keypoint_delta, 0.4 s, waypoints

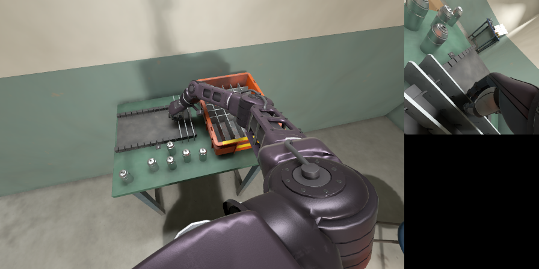R -116 605 500, -5 98 20, -97 0 -23, 5, tips 12 31 105, 20 48 106, 6 49 105, -8 34 56, -18 33 50. Base. Head -33 56. Camera 660, 0 83 56, 100 0 0

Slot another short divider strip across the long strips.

R500485501496500498505500500t500506498i500495500m500494500r500500499l500500500 B500500500 E501500
